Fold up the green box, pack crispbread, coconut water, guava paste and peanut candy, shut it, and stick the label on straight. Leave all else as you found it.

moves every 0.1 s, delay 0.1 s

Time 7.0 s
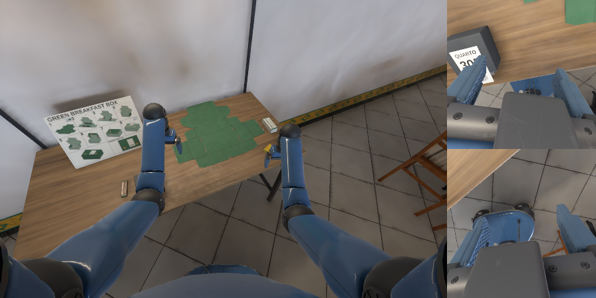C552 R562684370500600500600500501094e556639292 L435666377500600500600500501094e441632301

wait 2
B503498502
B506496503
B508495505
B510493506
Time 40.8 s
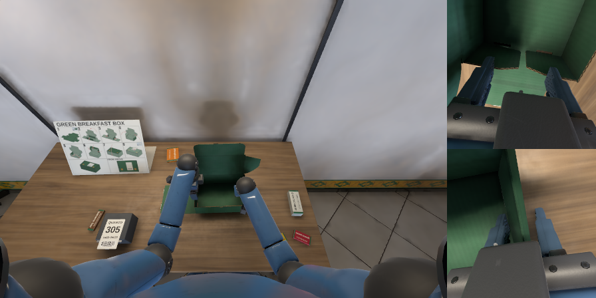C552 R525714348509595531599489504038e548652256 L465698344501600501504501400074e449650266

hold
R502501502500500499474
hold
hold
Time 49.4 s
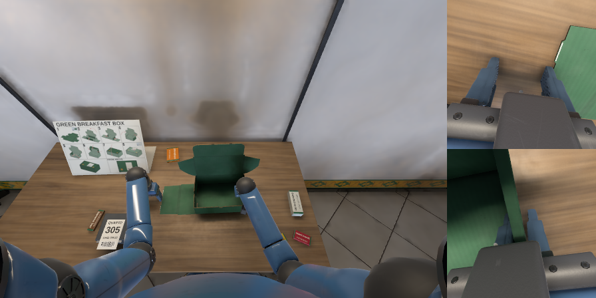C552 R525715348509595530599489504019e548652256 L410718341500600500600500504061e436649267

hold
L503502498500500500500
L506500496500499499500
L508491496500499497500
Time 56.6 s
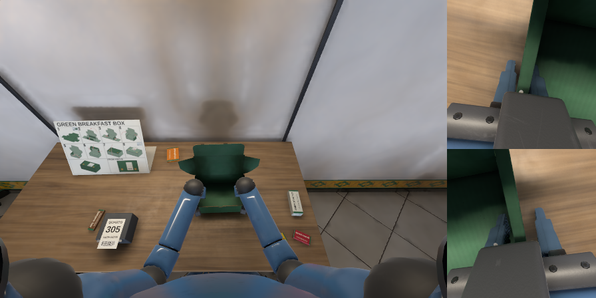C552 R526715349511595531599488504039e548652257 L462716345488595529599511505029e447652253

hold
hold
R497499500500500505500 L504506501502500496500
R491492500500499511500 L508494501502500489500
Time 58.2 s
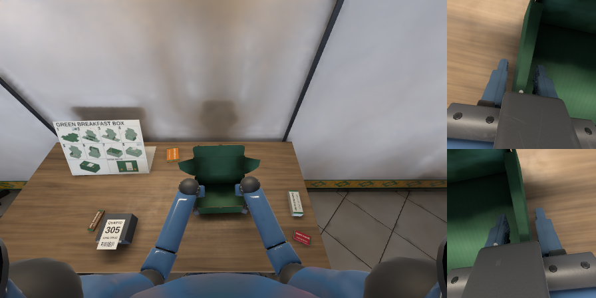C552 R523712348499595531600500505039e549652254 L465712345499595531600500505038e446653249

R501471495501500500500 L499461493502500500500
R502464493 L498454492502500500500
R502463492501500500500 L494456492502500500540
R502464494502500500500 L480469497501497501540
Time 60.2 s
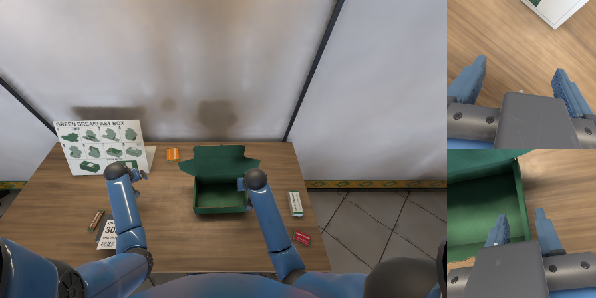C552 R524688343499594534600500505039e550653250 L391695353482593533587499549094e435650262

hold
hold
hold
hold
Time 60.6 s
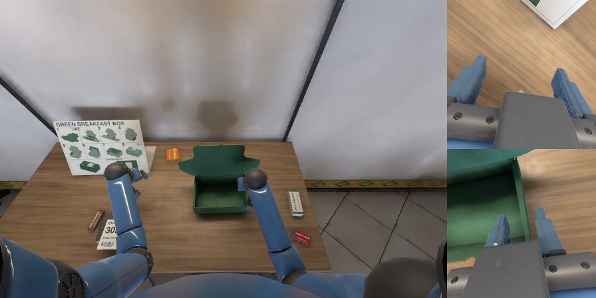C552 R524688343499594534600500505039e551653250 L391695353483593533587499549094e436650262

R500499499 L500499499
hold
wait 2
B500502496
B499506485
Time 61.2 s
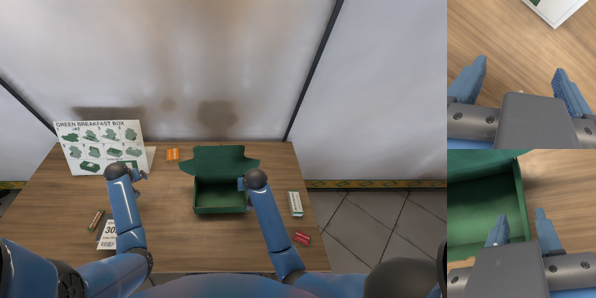C552 R524688343499594534600500505039e550653250 L391695353483593533587499549094e435650262

B497513471
B495519457
B495525445
B495528437
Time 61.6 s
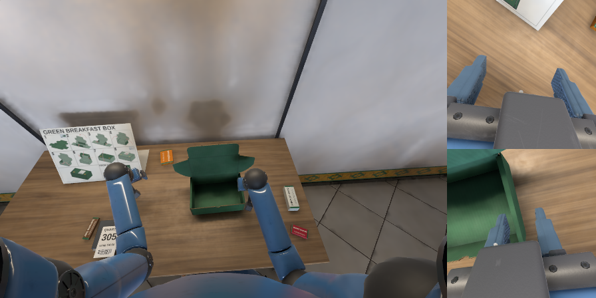C552 R524688343498594534600500505039e549653248 L390695353483593533587499549094e434650263

L499500500 B495530432
B494530432
B495528436
B496524444
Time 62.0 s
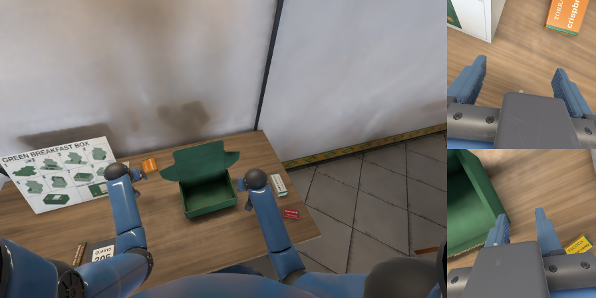C552 R524688343499594534600500505039e550653249 L391695353483593533587499549094e435650263

B496519454
B497514468
B498507484
hold
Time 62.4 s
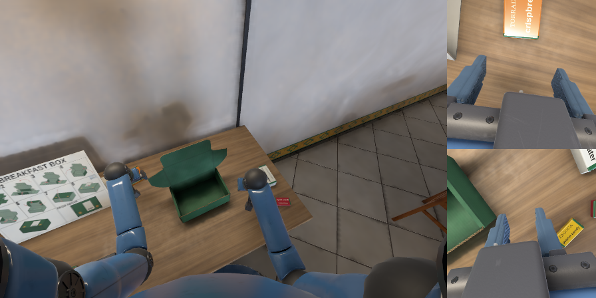C552 R524688343499594534600500505039e551653250 L391695353483593533587499549094e436650263

hold
hold
hold
hold
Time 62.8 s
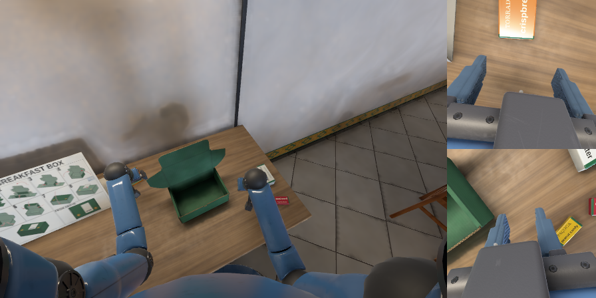C552 R524688343498594534600500505039e550653250 L391695353483593533587499549094e435650262

R502500502500499500533 L497501502
R516503512497495499500 L487504511499497499500
R530507523494490499500 L476507522498493498500
R537509530494488499500 L475510528493492496500
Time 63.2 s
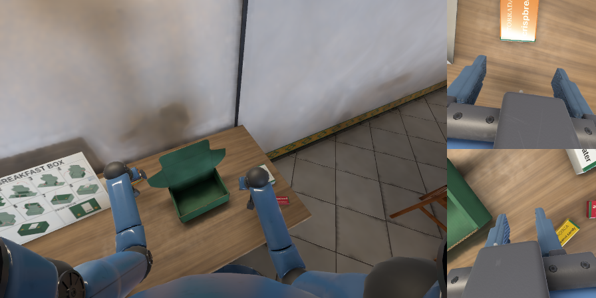C552 R529689347498595531599499510039e550652256 L387696357483593531586498552094e432648270

R538509530494488498500 L481511528489493495500
R537508529493489498500 L490506517492496497500
R537507528493489498500
R537506527494488498500 L500498498
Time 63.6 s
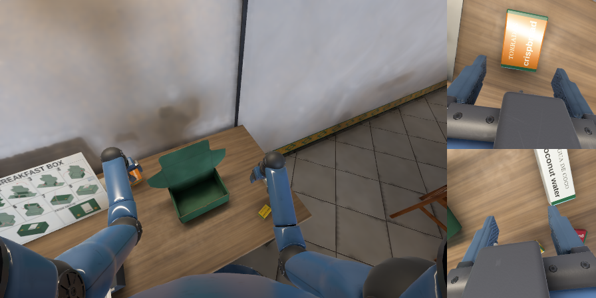C552 R545693359495598520596500528072e552648271 L380700365486597519581500559094e425641282

R535506524495489498500 L501498498
R522504515497494499500
hold
hold
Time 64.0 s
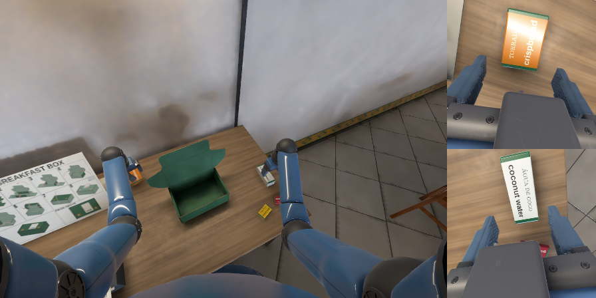C552 R557695369494599512592501540072e555644282 L380700365486597519581500559094e424641283

hold
hold
hold
R501499500
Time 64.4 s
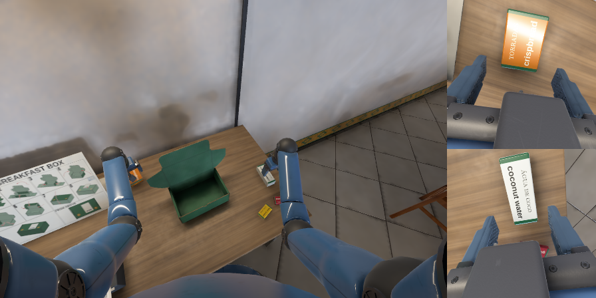C552 R557695369495599513592500540072e555645282 L380700365486597519581500558094e425641283

R501500500 L501499500
hold
hold
R500499499
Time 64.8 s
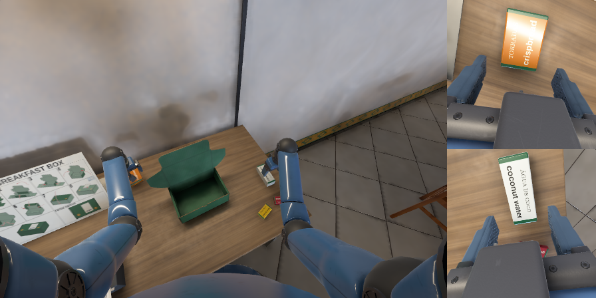C552 R557695369494599513592500540072e555645282 L380700365486597519581500558094e425641282

hold
R499508503 L497508504
R496524511 L492522512500499499500
R494531514 L489529515
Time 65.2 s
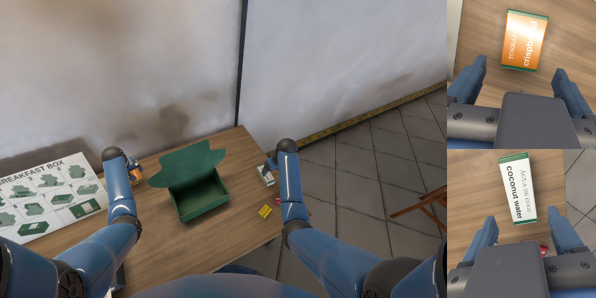C552 R557698370494599513592500540072e555644284 L379703367486597519581500559094e423639286

R495528510 L491527513
R497522506 L494522508
R499517503 L497517504
R500511501 L499511501
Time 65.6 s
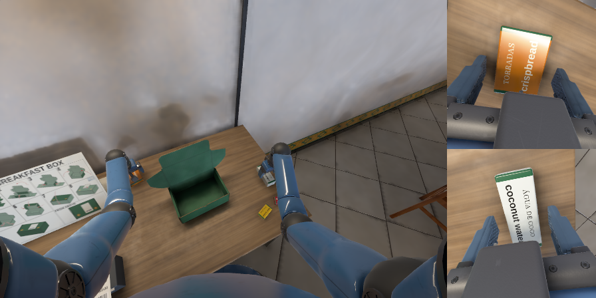C552 R555710373495599512592500540072e555642287 L376714371486597519581500559094e419633292

L500504500
R500501500 L500501500
hold
R500500500500500500460 L500500500501500500460
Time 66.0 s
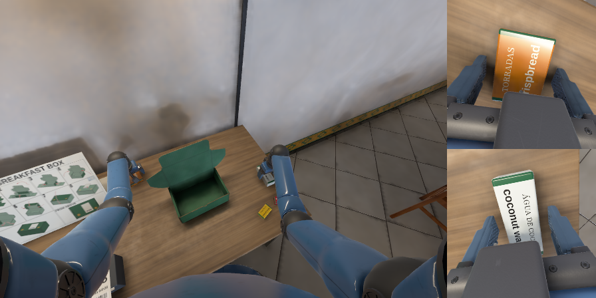C552 R555712374494599513592500540072e554642288 L375716372486597519581500559094e418633294

R500499500500500500460 L500499500501500500460
R500499499500500500460 L500500499500500500460
hold
R500500499500500500460 L500499500500500500460
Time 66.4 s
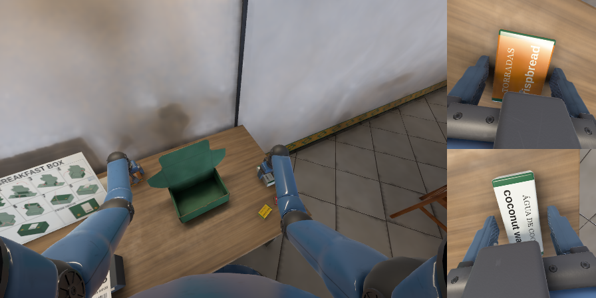C552 R555712374494599513592500540056e555642288 L375716372486597520581499559073e418633293

R500500500500500500460 L500499500500500500490
R500500500500500500490 L500500500500500500490
R500500500500500500490 L500500500500500500490
R500500500500500500490
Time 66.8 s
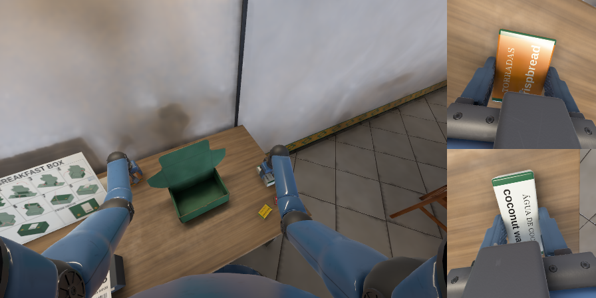C552 R555712374494599513592500540046e555642288 L375716372486597520581499559069e418633293

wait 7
R500500501 L500500501
hold
hold
L500500500
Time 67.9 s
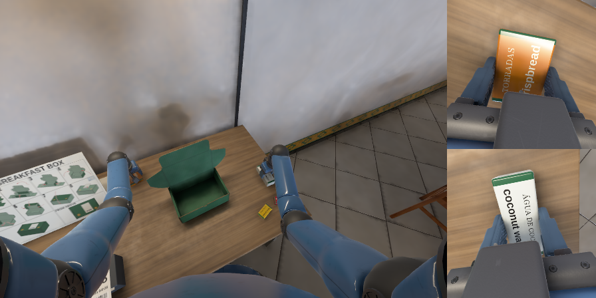C552 R555712374494599513592500540046e555642288 L375716372486597520581499559069e418633294

hold
R501498499 L500497499
R502487495 L504484494
R504473491 L508470488
R505466488 L510460487501500501500
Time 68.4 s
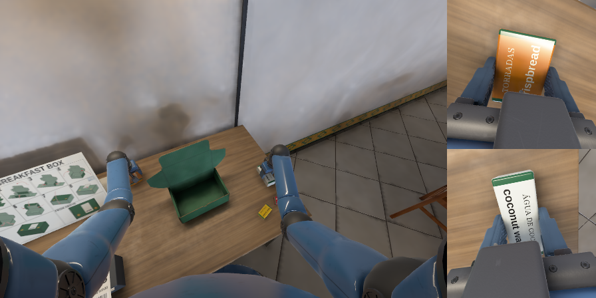C552 R556708372495599513592500540046e555643284 L377712370486597520581499559069e422637287

R505463487 L509453489504499503500
R504471490 L507447496509498505500
R502487496 L504442506514498506500
R500498500 L505440510516498507500
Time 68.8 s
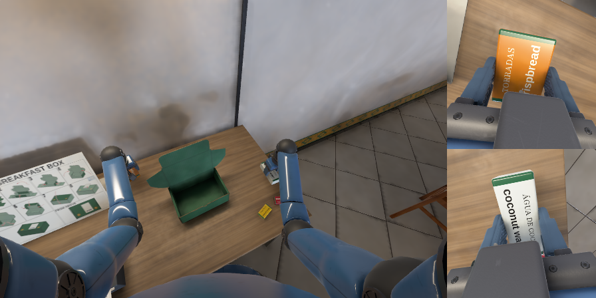C552 R557695369494599513592500540046e555645282 L380690368480593530580498560069e427644279

L510439509516499507500
L516439506515501507500
L521440503513502506500
L527443500512503505500
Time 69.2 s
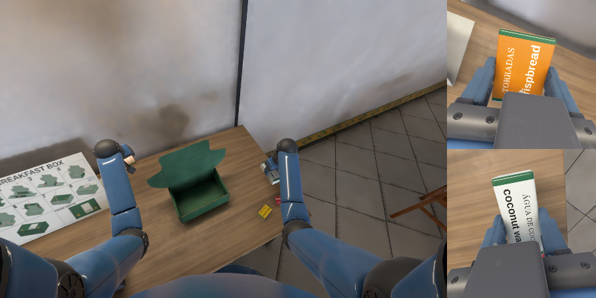C552 R557696368494599512592500540046e555645281 L385663371471582550580492559069e432647273

L532445498511505505500
L538450496509507505500
L543454495507508505500
L547459493505509504500
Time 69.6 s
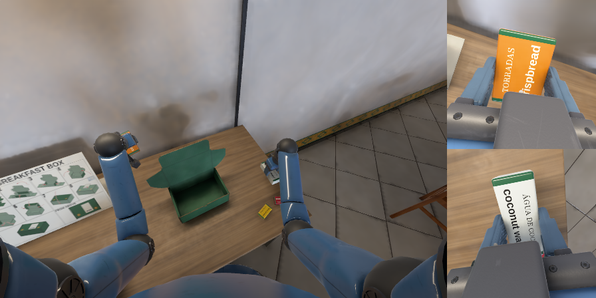C552 R557696369494599513592500540046e555645282 L401640370470571564585490551069e437648272

L551464490504510503500
L555471487503511501500
L558478484502511500500
L560487482500512499500
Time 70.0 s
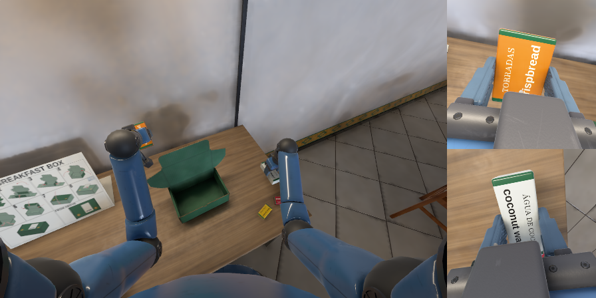C552 R557696368494599513592500540046e555645282 L424626365478566572592491537069e443648271

L560494479499513498500
L559502476498513496500
L558511473496512494500
L554520471494509492500
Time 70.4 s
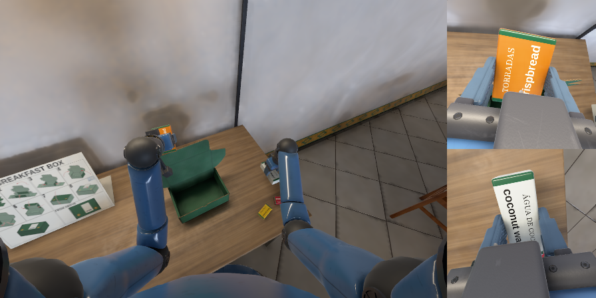C552 R557696368494599513592500540046e555645281 L450624355494568573597488520069e448650265

L550529471492507490500
L542540473490504490500
L532550477488499491500
L522557484486495493500
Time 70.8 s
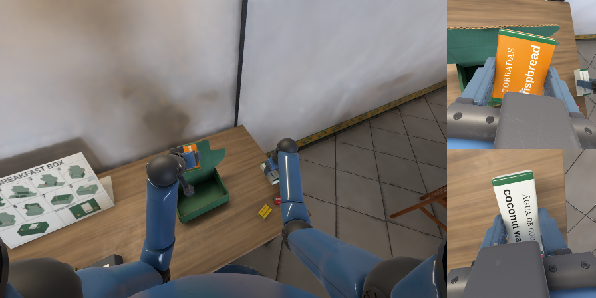C552 R557696369494599513592500540046e555645282 L470639343508576564596477515069e447652251

L513561491484492495500
L504562498484490499500
L497562503484490504500
L491561508483490509500
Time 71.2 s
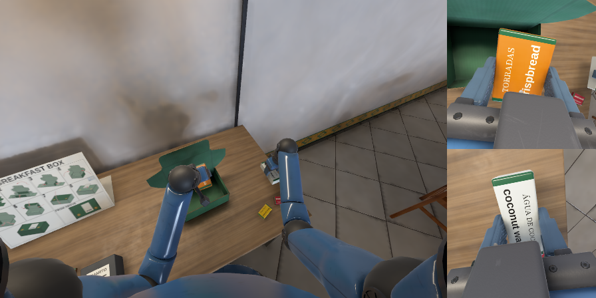C552 R557695369494599513592500540046e555645282 L474667341504589545592479533069e447653249

R500499500 L486558512482490512500
L488541509487493510500
L495516503
hold
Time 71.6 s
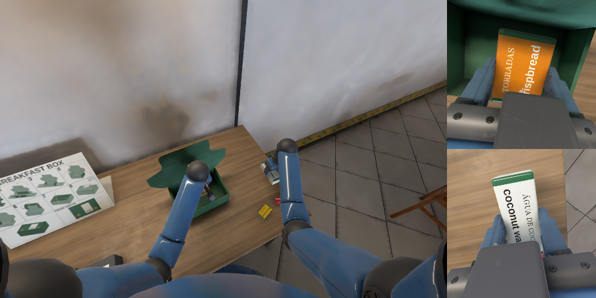C552 R557696368494599513592500540046e555645281 L470688344487596524589500547069e450651257

L500498498
L500499499500500500500
hold
L500504501
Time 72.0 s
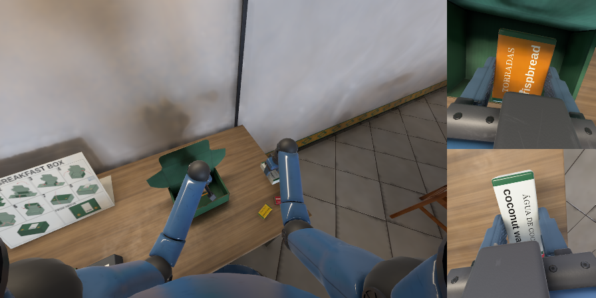C552 R557695369494599513592500540046e555645282 L470688345487596524589500547069e450651258

L499519503
L497534505499500499500
L496540505
L497539505
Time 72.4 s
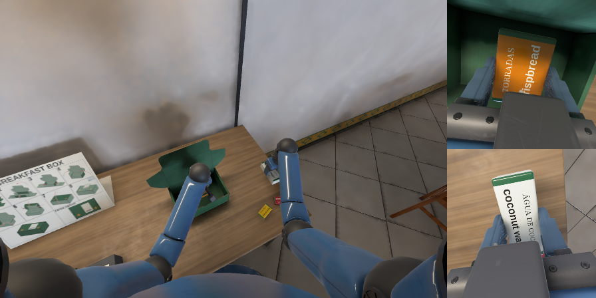C552 R557695369494599513592500540046e555645282 L469699346487597523588500547069e450651258

L498533504499501500500
L498526503499501499500
L499520502
L500515501499500499510
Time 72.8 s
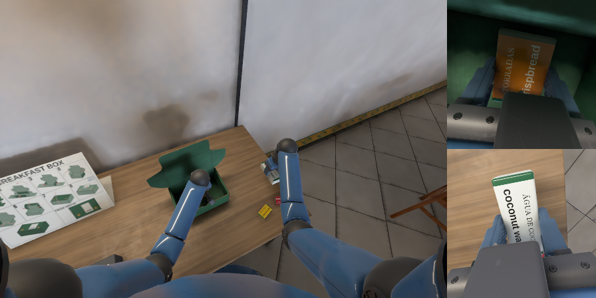C552 R557695368494599513592500540046e555645282 L468713348488597522589500546069e450651259

L500508501499500500509
hold
L499500499500500500500
hold
